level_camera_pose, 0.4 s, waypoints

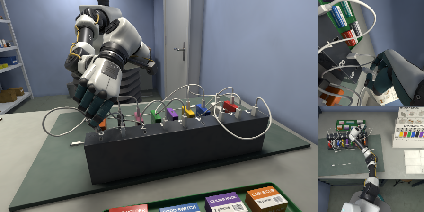R -153 184 351, -54 82 -20, 30 -3 -95, 4, tips 19 33 108, 18 58 109, 6 45 63, -11 43 56, -22 42 51. Base. Camera 347, -1 39 92, 100 2 0
R462546338446582480530497405004t500500500i500500500m500500500r500500500l500500500 B500500500

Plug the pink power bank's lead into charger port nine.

R464546338425563479531505405000t502526482i506476482r500500501l501500500
